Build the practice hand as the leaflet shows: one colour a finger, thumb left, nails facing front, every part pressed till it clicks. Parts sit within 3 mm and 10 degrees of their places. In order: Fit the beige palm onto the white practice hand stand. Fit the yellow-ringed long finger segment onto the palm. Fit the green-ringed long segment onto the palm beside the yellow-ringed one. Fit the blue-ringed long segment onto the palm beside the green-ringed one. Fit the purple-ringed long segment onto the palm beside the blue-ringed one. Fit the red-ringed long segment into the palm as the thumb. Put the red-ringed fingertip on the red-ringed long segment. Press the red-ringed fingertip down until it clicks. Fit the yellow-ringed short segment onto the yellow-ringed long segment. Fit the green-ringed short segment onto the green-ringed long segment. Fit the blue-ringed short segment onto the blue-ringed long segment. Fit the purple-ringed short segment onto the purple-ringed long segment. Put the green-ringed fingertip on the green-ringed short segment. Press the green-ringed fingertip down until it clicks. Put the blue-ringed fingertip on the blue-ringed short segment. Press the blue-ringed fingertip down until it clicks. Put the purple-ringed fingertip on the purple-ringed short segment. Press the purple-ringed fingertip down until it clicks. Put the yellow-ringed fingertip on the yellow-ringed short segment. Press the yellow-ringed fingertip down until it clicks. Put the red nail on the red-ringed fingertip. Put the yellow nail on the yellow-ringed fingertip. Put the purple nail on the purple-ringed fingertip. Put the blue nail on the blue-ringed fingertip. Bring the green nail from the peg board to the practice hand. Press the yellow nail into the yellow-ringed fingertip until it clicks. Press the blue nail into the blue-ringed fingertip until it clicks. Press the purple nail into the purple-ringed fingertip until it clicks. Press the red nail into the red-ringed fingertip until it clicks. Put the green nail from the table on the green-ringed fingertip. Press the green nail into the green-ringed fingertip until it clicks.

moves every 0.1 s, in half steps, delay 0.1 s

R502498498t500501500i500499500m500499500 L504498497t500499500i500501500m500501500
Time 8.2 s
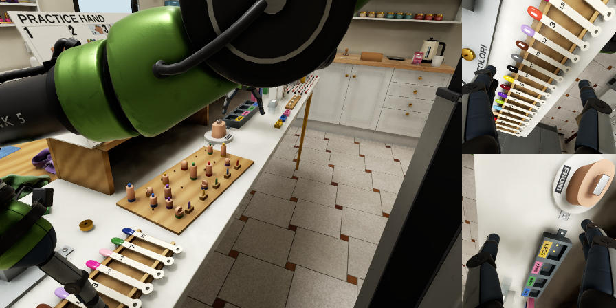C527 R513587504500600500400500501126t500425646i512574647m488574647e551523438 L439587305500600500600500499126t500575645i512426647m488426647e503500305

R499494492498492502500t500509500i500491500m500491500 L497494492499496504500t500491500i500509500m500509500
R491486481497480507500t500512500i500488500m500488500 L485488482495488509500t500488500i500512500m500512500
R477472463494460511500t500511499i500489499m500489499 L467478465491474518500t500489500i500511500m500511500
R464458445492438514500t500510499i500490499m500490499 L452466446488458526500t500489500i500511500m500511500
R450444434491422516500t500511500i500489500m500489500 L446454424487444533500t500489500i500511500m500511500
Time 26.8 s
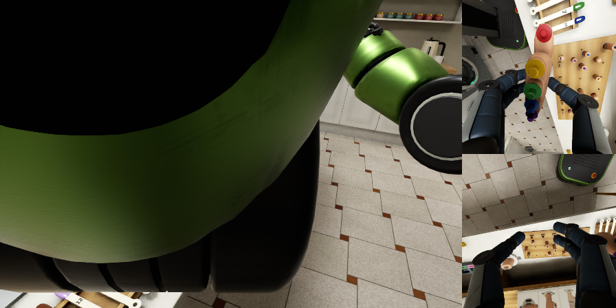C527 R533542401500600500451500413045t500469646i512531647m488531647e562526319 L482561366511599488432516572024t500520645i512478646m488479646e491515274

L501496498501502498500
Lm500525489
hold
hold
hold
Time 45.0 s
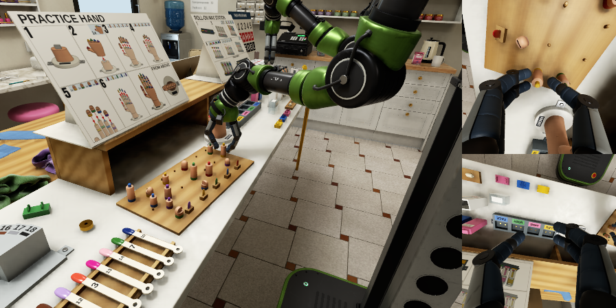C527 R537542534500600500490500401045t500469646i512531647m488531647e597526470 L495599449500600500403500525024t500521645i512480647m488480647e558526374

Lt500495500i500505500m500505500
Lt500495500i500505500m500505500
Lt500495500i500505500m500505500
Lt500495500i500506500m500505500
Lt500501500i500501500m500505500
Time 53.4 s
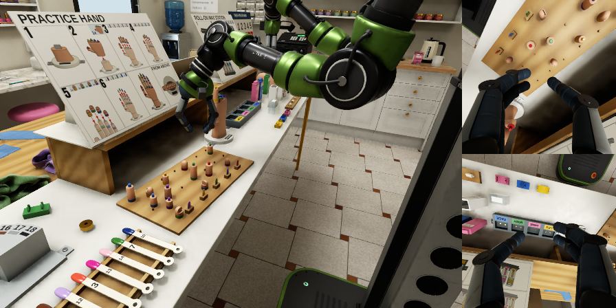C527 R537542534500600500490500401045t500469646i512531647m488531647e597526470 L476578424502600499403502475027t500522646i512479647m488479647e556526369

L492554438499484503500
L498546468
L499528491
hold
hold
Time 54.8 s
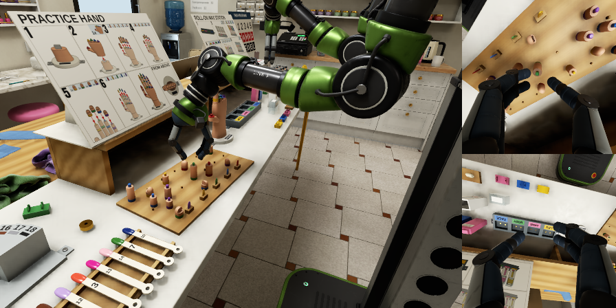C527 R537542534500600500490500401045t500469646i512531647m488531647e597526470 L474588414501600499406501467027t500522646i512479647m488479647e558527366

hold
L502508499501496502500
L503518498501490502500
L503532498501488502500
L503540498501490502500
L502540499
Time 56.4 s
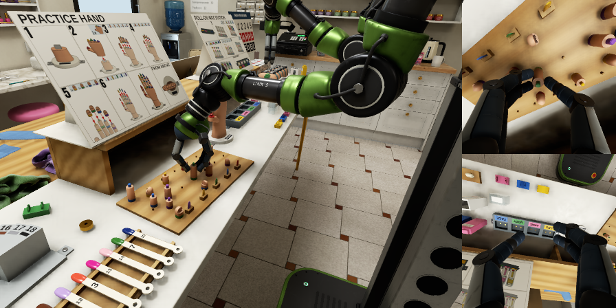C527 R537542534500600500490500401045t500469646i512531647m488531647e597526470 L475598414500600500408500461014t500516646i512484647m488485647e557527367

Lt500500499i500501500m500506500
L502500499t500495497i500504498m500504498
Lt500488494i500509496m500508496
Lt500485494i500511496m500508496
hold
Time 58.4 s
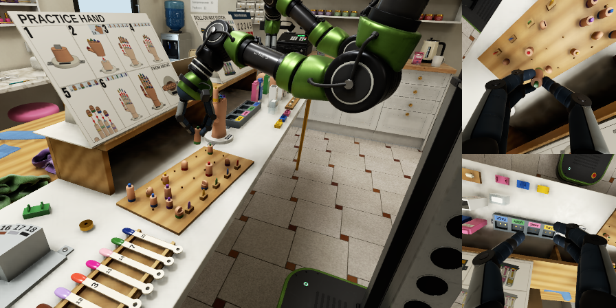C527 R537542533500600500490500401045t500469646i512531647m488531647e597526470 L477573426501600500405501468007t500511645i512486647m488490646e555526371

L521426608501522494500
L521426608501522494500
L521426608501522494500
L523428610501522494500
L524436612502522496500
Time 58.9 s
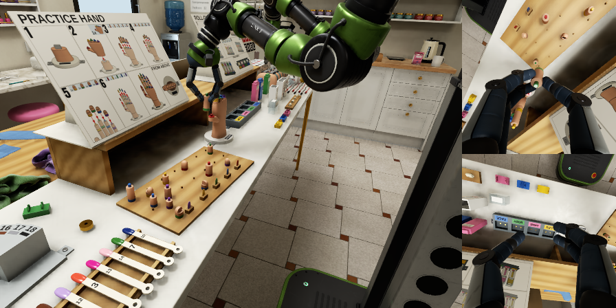C527 R537542534500600500490500401045t500469646i512531647m488531647e597526470 L482555453505600500401505486007t500511645i512486647m488490646e546519389

L525446618502520496500
L525466620502516496500
L524482619502512496500
L520502599502510499500
L516514575
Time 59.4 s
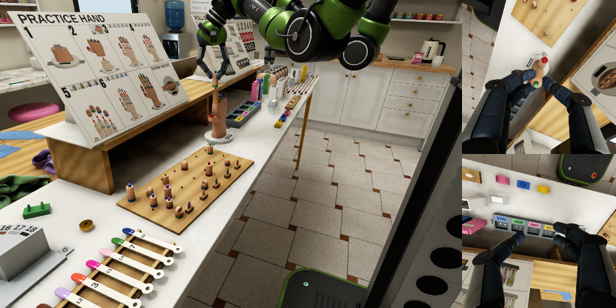C527 R537542534500600500490500401045t500469646i512531647m488531647e597526470 L487547477508600499400508498007t500511645i512486647m488490646e542511404

L510530541503504501500
L504540517i500516493m500513494
L500540500
L502534496
L501520494
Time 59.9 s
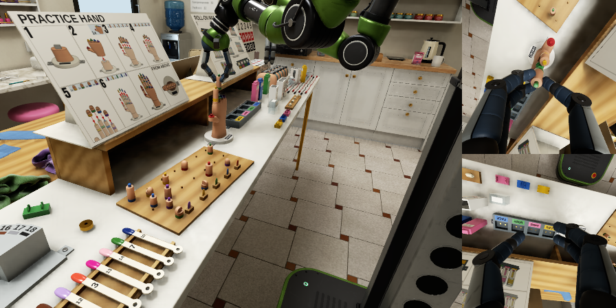C527 R537542534500600500490500401045t500469646i512531647m488531647e597526470 L488554487508600500400508502006t500512645i512486647m488490646e541506410

hold
hold
hold
hold
hold
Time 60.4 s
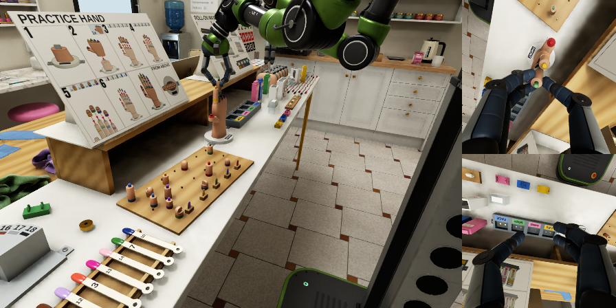C527 R537542534500600500490500401045t500469646i512531647m488531647e597526470 L488556487508600500400508502006t500512645i512486647m488490646e541507410

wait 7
L501500494
L501502494497500499500
L501506494
L501508497
L502512499
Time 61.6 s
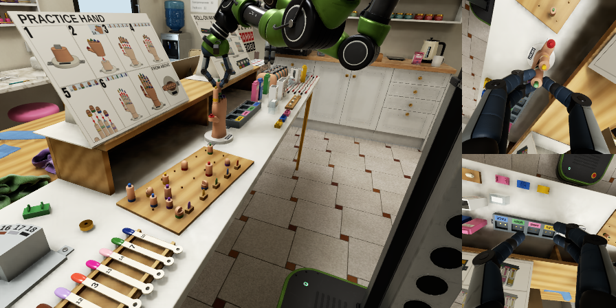C527 R537542534500600500490500401045t500469646i512531647m488531647e597526470 L488557487508600499400508501006t500512645i512486647m488490646e541507410

L502512499
L502512496
L502510496
L502508496
L502510496
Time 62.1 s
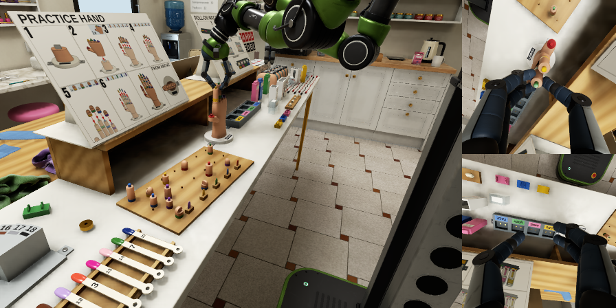C527 R537542534500600500490500401045t500469646i512531647m488531647e597526470 L489560487508600499400508501006t500512645i512487646m488490646e541506410

L502514496
L502516496
L504518495
hold
hold
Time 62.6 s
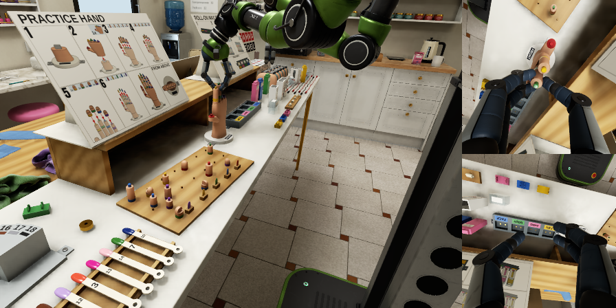C527 R537542533500600500490500401045t500469646i512531647m488531647e597526470 L488560487508600499400508501006t500511644i512486646m488490646e541506410

L504508495
L502500496t500489495i500513495m500509496
L502498496t500496499i500504499m500503499
L502496496t500501500i500499500m500499500
L502496496t500502500i500498500m500498500
L502494496t500503500i500497500m500497500
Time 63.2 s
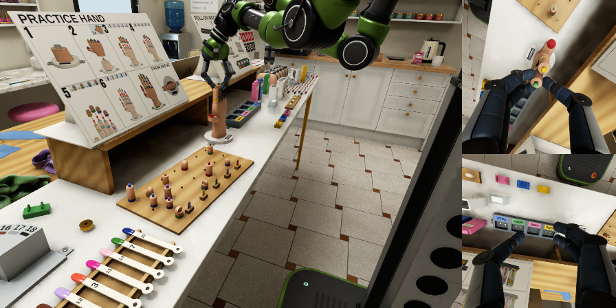C527 R537542534500600500490500401045t500469646i512531647m488531647e597526470 L488560487508600499400508501009t500513645i512485647m488489646e541507410

L502480496t500504500i500496500m500496500
L501464494t500508500i500493500m500490500
L492456481i500496500m500492500
L483462463498496501500
L469480432498494501500t500502501
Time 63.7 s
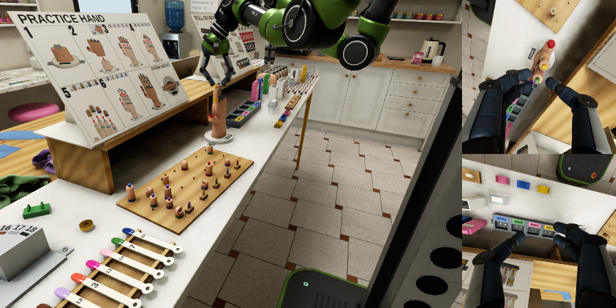C527 R537542534500600500490500401045t500469646i512531647m488531647e597526470 L488554485508600499400508502025t500521645i512478647m488479646e541507409

L457500406498492501500
L448518388498490501500
L444526383499486503500
L445532385499482503500
L448536386499482503500
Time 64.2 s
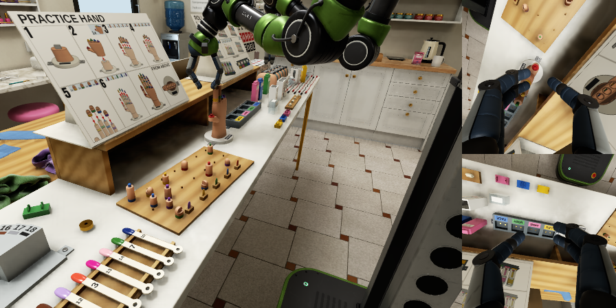C527 R537542534500600500490500401045t500469646i512531647m488531647e597526470 L477556465507600499400507493027t500523646i512478647m488478646e541515395

L448538388499480503500
L448540388498480504500
L446540387498480504500
L446538387498480504500
L446538387499480503500
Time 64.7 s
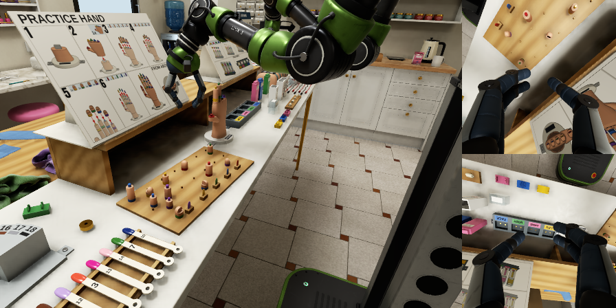C527 R537542534500600500490500401045t500469646i512531647m488531647e597526470 L467564443505600499402505480027t500523646i512478647m488478646e541519385

L448540388499480503500
L448540388499480503500
L448540388501480504500
L449540387499480506500
L448538388499480506500
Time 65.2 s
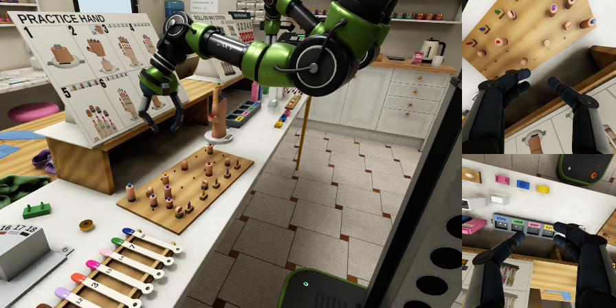C527 R537542534500600500490500401045t500469646i512531647m488531647e597526470 L453574416503600500407503464027t500523646i512478647m488478646e540522374

L448540388499480503500
L449538390499480503500
L454540401499482503500
L462542417499486503500
L476542446499490503500
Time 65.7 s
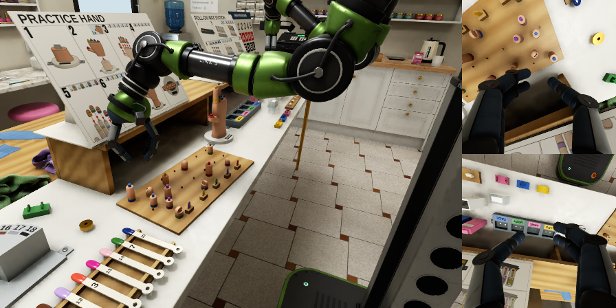C527 R537542533500600500490500401045t500469646i512531647m488531647e597526470 L442583393502600500413501450027t500523646i512478647m488478646e536521369

L490538473
L499524491
hold
hold
hold
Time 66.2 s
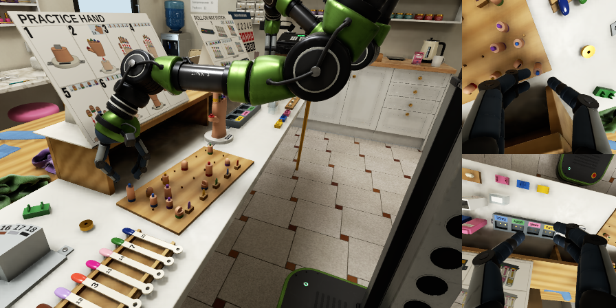C527 R537542533500600500490500401045t500469646i512531647m488531647e597526470 L439589387501600500415501448027t500523646i512478647m488478646e535521369

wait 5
L503500501
hold
hold
L503498501
hold
hold
L502510499
L502524499501500502500
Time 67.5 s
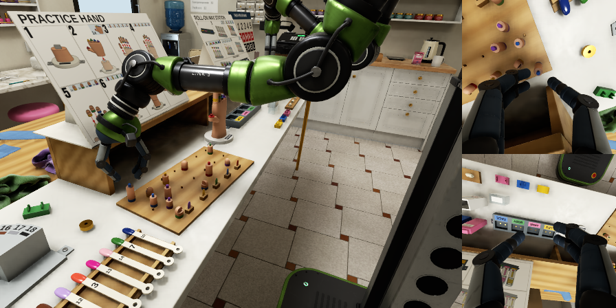C527 R537542533500600500490500401045t500469646i512531647m488531647e597526470 L439589388501600500415500448027t500523646i512478647m488478646e535521369

L503536498
L503540498
L503536498
L502528499
L502516499
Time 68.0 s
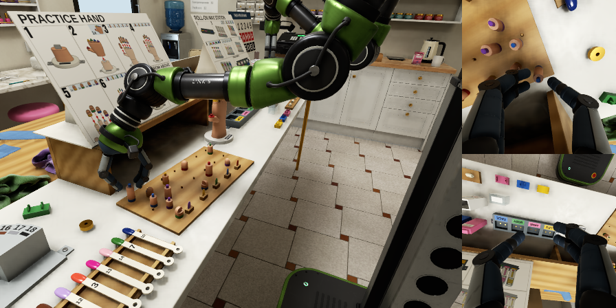C527 R537542533500600500490500401045t500469646i512531647m488531647e597526470 L440596388500600500415500448027t500523646i512478647m488478646e534521369

hold
hold
Lt500495500i500504500m500503500
Lt500494500i500505500m500504500
Lt500494500i500505500m500504500
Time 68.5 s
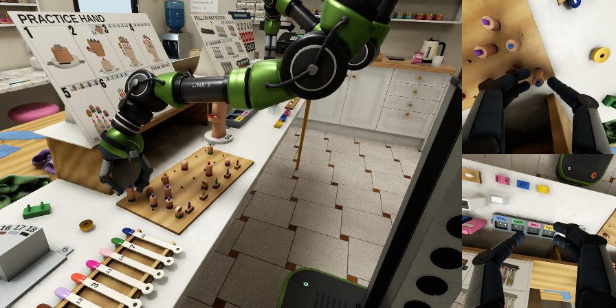C527 R537542533500600500490500401045t500469646i512531647m488531647e597526470 L440598388500600500415500448023t500520646i512480647m488480646e534520369

Lt500494500i500505500m500504500
Lt500494500i500505500m500504500
Lt500494500i500505500m500504500
Lt500499499i500501499m500504500
Li500500499m500504500
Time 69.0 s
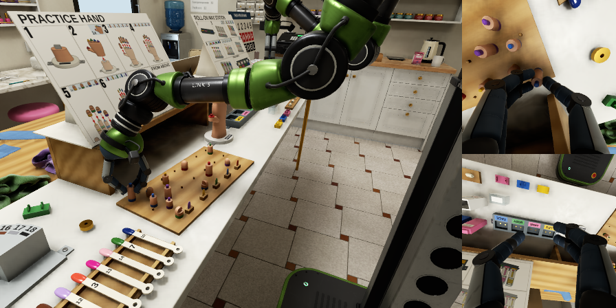C527 R537542533500600500490500401045t500469646i512531647m488531647e597526470 L440598388500600500415500448011t500513646i512485647m488485646e534520369

L502500499m500504500
Lm500505500
Lt500495498i500504499m500502499
Lt500489496i500508498m500505498
Lt500484493i500512495m500509495
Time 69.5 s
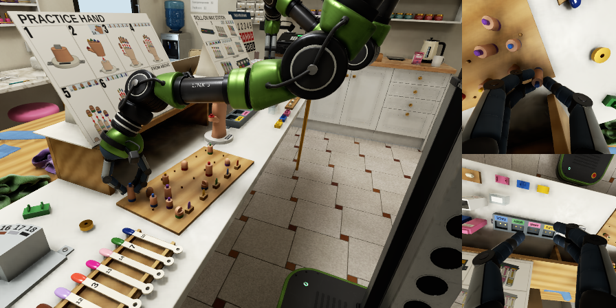C527 R537542533500600500490500401045t500469646i512531647m488531647e597526470 L440599388500600500415500448009t500513645i512485646m488489647e534520369

Lt500488495i500510496m500508496
Li500511496
Lt500490496
hold
hold
L502484499
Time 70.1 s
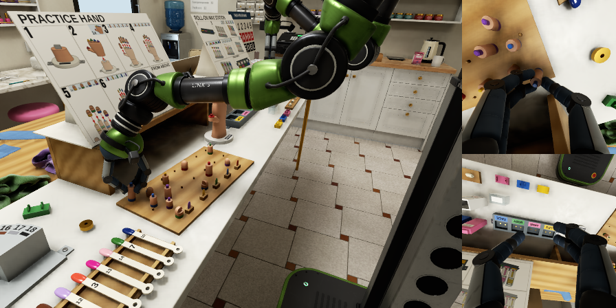C527 R537542533500600500490500401045t500469646i512531647m488531647e597526470 L440599388500600500415500448006t500511644i512485646m488490645e534520369

L502468499
L503444501
L505426504500502500500
L517414529500506500500
L530414557499510498500i500513495
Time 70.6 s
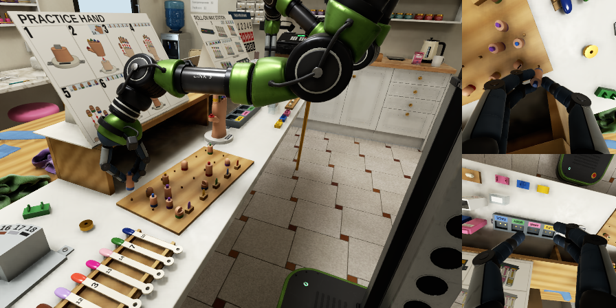C527 R537542533500600500490500401045t500469646i512531647m488531647e597526470 L440587389500600500414500449006t500511644i512485646m488490645e537522369

L542424585501516497500t500488495i500514495m500508497
L549438599499518496500t500486493i500515494m500510496
L555446608499520496500t500485493i500516494
L556448609499520496500
L555448608502520496500i500516493
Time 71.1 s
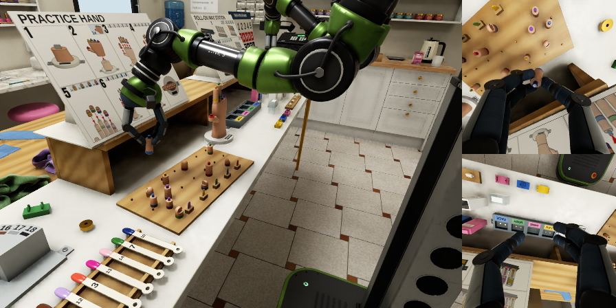C527 R537542534500600500490500401045t500469646i512531647m488531647e597526470 L450572410502600499408501460005t500510644i512485646m488491645e540522374

L555448608502520496500
L555448608502518496500
L555448608501518494500t500487494i500515494m500507497
L555446608501518494500t500489496i500514495m500506498
L555448608502520496500t500491496i500512495m500505498
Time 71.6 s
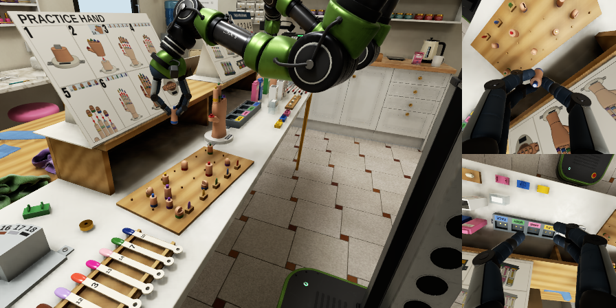C527 R537542534500600500490500401045t500469646i512531647m488531647e597526470 L461562432504600499404504473005t500510644i512486646m488491645e541521380

L555446608501520497500
L555448608501520497500m500505498
L555448608502520496500
L555450608502520496500
L555456608502518496500
